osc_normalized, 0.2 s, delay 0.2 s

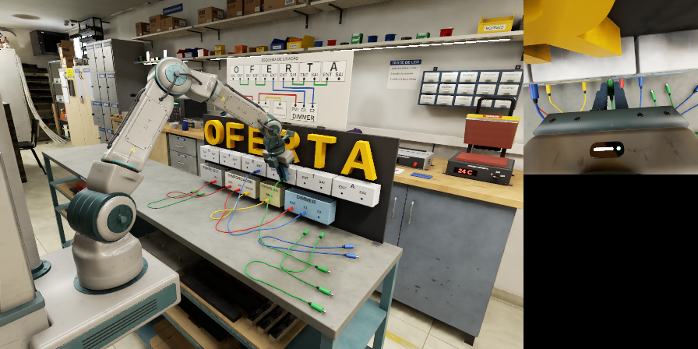R 686 -68 1030, 43 -1 -90, -3 -100 0, 12. Base. Camera -177 -680 1363, 73 61 -29, 65 -76 2

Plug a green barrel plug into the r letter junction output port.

[-0.033, -0.001, -0.001, 0.000, 0.000, 0.000, 1.00, 0.000, 0.000, 0.000]
